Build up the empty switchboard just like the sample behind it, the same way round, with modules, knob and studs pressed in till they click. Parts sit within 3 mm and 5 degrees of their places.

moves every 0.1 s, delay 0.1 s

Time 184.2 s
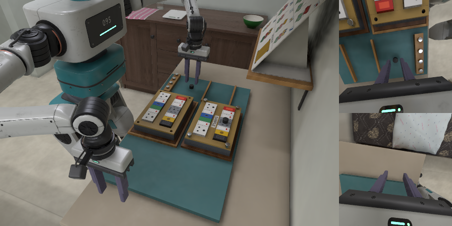C540 R461643335500600500407500537056e386579336 L524653486500600500407500537035e514568559

L501505500
L500503499
hold
hold
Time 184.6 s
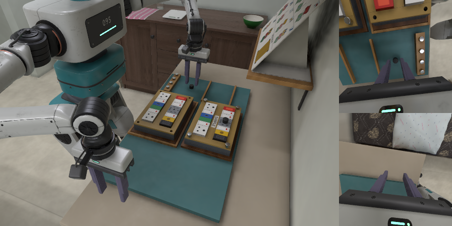C540 R461643335500600500407500537056e386579336 L524655486500600500407500537035e514569558

L500500500
hold
L500501500
L500506500
L501511501
L501511501
L500509500
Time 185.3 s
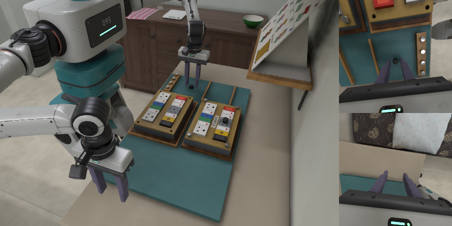C540 R461643335500600500407500537056e386579336 L525657486500600500407500536035e514570558

L499505500
L500502500
hold
L500500500500500500465
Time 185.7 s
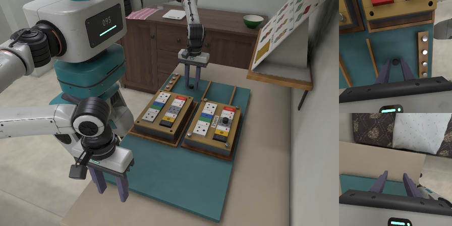C540 R461643335500600500407500537056e386579336 L525660486500600500407500536035e514571558

hold
hold
hold
hold
hold
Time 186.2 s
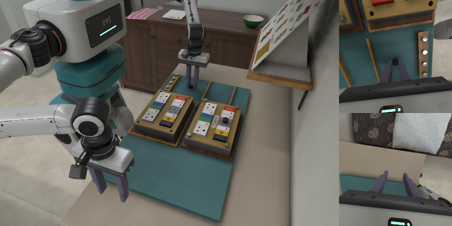C540 R461643335500600500407500537056e386579336 L525660486500600500407500536020e514571558

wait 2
L498492494
L495481484
L488467467e510484472
L482459451e513477457
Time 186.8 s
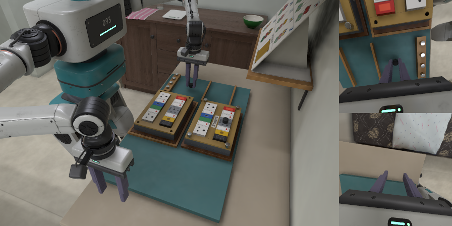C540 R461643335500600500407500537056e386579336 L523654481500600500407500536020e515569555

L478468442e513480445
L477482439e510488440
L477491438e505493437
L477495438
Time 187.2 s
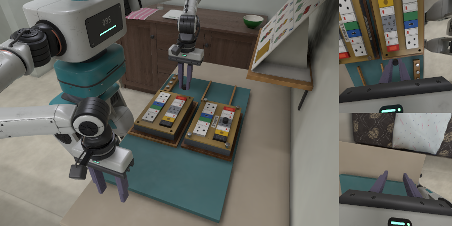C540 R461643335500600500407500537056e386578336 L513642455500600501407500536020e521561532

L478497441
L481497448
L488500466
L494502483
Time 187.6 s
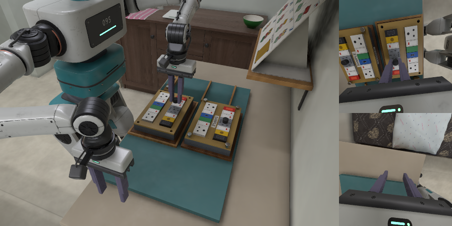C540 R461643335500600500407500537056e386578336 L504640431500600501407499536020e519561505

L498505494
L500507499
L501506500
L501503500
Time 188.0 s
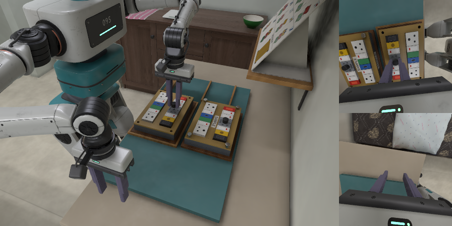C540 R461643335500600500407500537056e386578336 L503642429500600500407500536020e518563501

hold
L500501501
hold
hold
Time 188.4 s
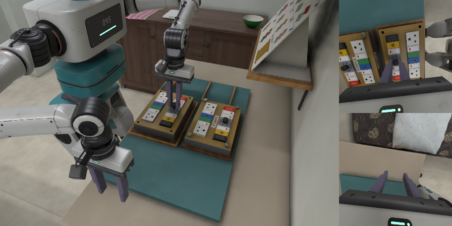C540 R461643335500600500407500537056e386578336 L503643429500600500407500536020e518563501

L500501500
L500503500e500498501
L500504500
L500505500
L500506500
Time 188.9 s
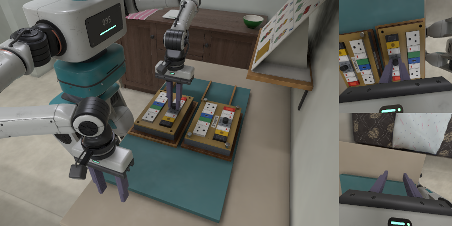C540 R461643335500600500407500537056e386578336 L503644429500600500407500536020e518563501

L500506500
L500504500500501500500
hold
L500503500500500500500
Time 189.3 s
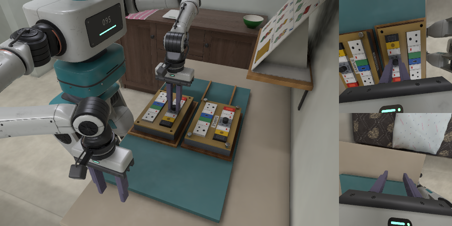C540 R461643335500600500407500537056e386578336 L503646429500600500407500537020e518564501

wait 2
L500505500
L500508500
L500512500
L500515501
hold
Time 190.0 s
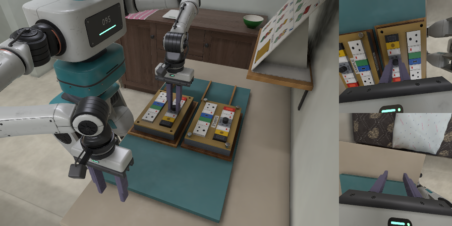C540 R461643335500600500407500537056e386578336 L503646429500600500407500537020e518564501

hold
L500508501
L500502501501500500512
L500501501
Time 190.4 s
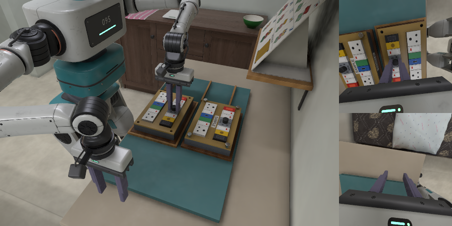C540 R461643335500600500407500537056e386578336 L503646429500600500407501537020e518564501

L500500500
hold
L500500500
hold
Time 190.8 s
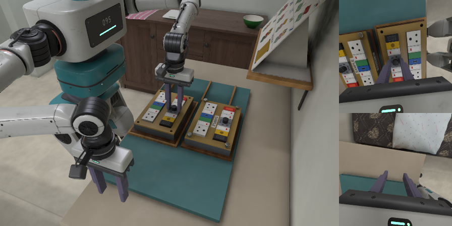C540 R461643335500600500407500537056e386578336 L503646429500600500407500537032e518564501

hold
L500493500
L500485503500500500497
L499484514e502488515
L499488528e505490528
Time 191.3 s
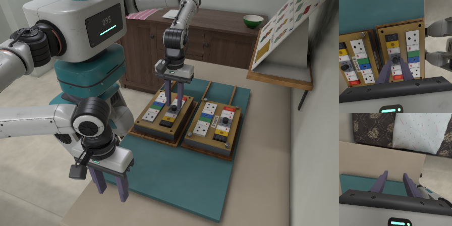C540 R461643335500600500407500537056e386578336 L503642430501600500407500537032e518563501

L499497544e507494542
L498504556e506497553
L497508561e503501558
L497508563e498502560
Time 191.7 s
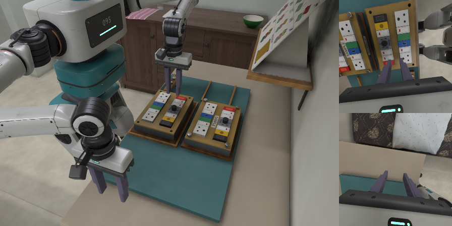C540 R461643335500600500407500537056e386578336 L502641451501600500407501537029e520560519

L497508563
L497508562
L497508557
L498507548
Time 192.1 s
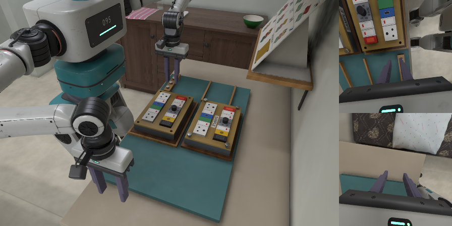C540 R461643335500600500407500537056e386578336 L501645478501600499407501537029e517562547

L499507530
L500508513
L500510504
L500511501
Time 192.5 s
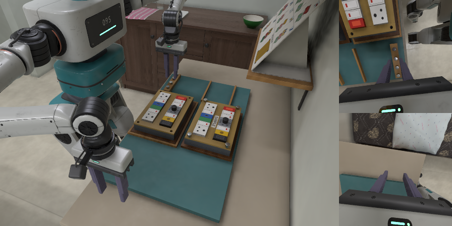C540 R461643335500600500407500537056e386578336 L500648489500600500407500537029e511566562

L500508500
L500505500e501499499
Le500497500
hold
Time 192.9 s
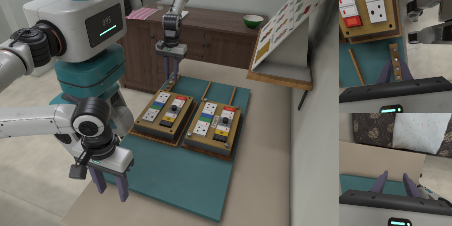C540 R461643335500600500407500537056e386578336 L500651490500600500407500537029e512567562

hold
hold
L500505500
L500510500
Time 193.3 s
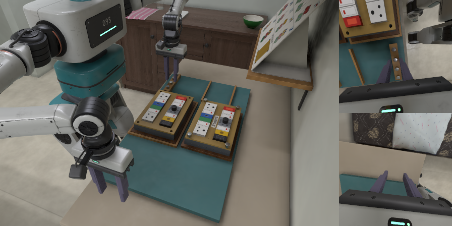C540 R461643335500600500407500537056e386579336 L500651490500600500407500537029e512566562

L500510500
L500508500
hold
L500501500
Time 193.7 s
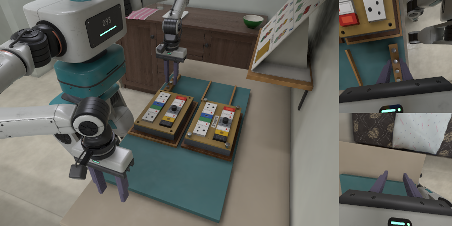C540 R461643335500600500407500537056e386579336 L500655490500600500407500537029e513568561

L500501500499500500471
hold
L500500500
hold
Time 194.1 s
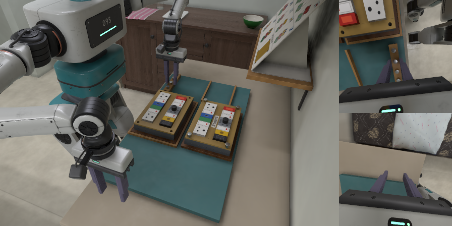C540 R461643335500600500407500537056e386579336 L500656490500600500407500537029e512569561

hold
hold
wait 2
L500496500
L500491500
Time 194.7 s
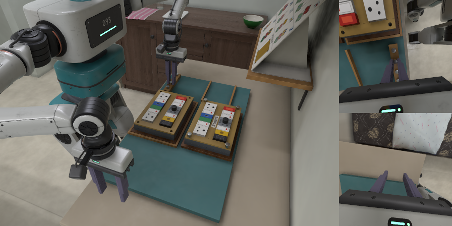C540 R461643335500600500407500537056e386579336 L500656490500600500407500537014e512569561

L500487500
L499484499
L497478495
L495474487
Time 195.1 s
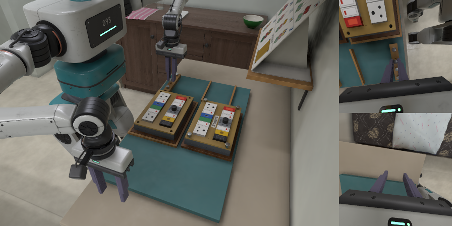C540 R461643335500600500407500537056e386579336 L500650489500600499407501537014e511567562

L488479471e514482465
L482488456e520483445
L480494451e517488438
L481498456
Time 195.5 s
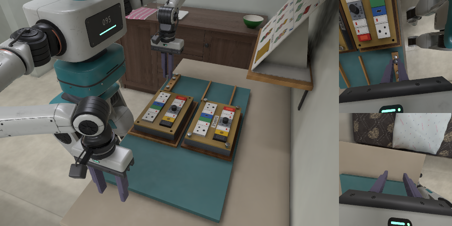C540 R461643335500600500407500537056e386578336 L495641477501600500407501537014e517559547

L488501471
L495503487
L499505496
L500506499
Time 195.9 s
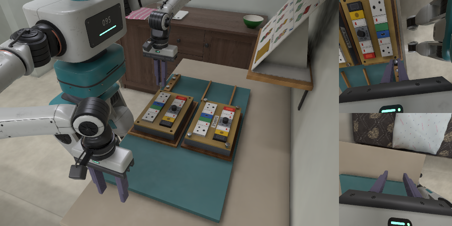C540 R461643335500600500407500537056e386578336 L489641464500600500407500537014e520558531

L500505500
L500503500
hold
hold
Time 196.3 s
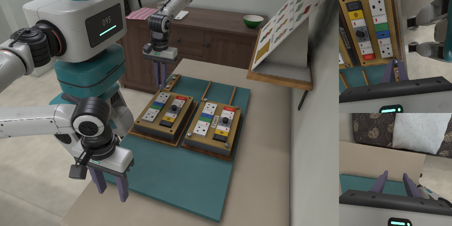C540 R461643335500600500407500537056e386578336 L489643464500600500407500537014e520559530

hold
L500502500
L499504500
L499505500
L500505500
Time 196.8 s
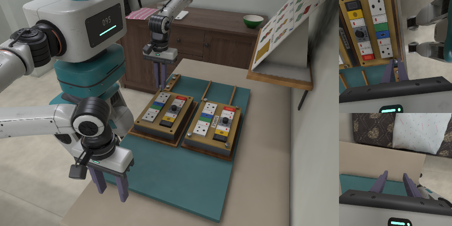C540 R461643335500600500407500537056e386578336 L489644464500600500407500537014e520560530

hold
hold
hold
L500503500
L500506500
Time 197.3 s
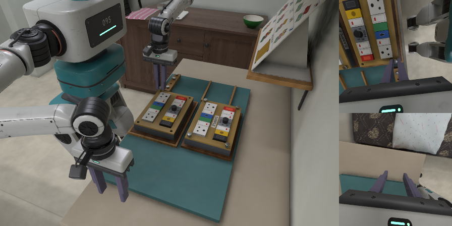C540 R461643335500600500407500537056e386578336 L489646464500600500407500537014e521561530

L500507500
L500506500
hold
hold
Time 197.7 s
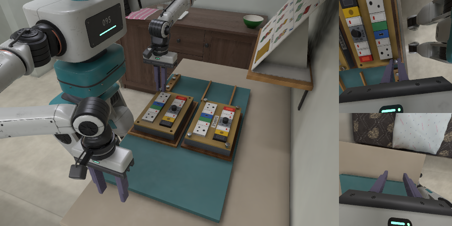C540 R461643335500600500407500537056e386578336 L489648464500600500407500537014e521562529

L500501500500500500512
hold
hold
hold
L500499500
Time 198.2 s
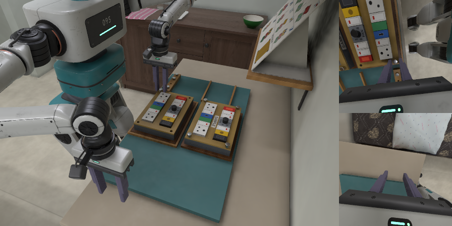C540 R461643335500600500407500537056e386578336 L489649464500600500407500537026e521562529

L500492500
L502487499
L509490497
L514496495
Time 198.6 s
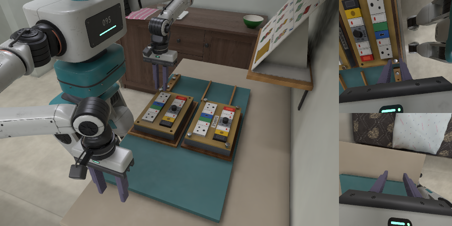C540 R461643335500600500407500537056e386578336 L489646463500600500407500537026e521561530

L510502496
L504505498
L500508500e500500497
L500510500
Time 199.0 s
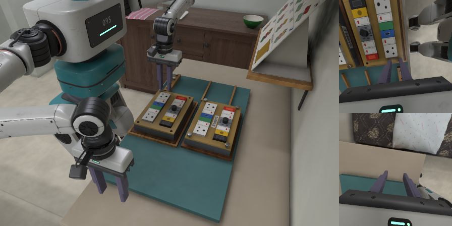C540 R461643335500600500407500537056e386578336 L494646462500600500407500537026e521562530

L500513500
L500516500
L500516500
hold
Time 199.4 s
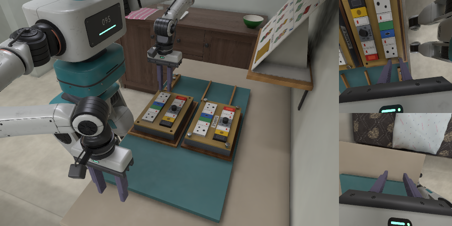C540 R461643335500600500407500537056e386578336 L494646462500600500407500537026e521561530

hold
L500507500
L500499501
L501493505
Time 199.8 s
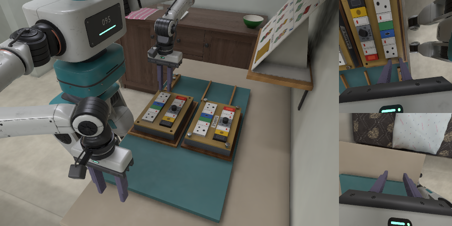C540 R461643335500600500407500537056e386578336 L494646462499600500407499537026e521561530

L503488513500500499503
L508493528
L513501543
L515507554e482506563
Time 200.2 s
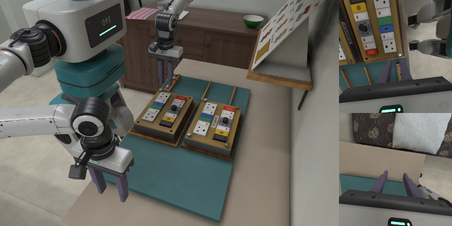C540 R461643335500600500407500537056e386578336 L495643468500600500407500537026e519560538

L515510557
L514510550
L512509542501499500500
L507508526
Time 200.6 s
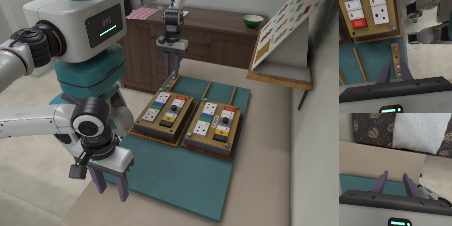C540 R461643335500600500407500537056e386579336 L502647492500600499407500537029e509565566

L502507511
L501506502
L501506500
L501505500
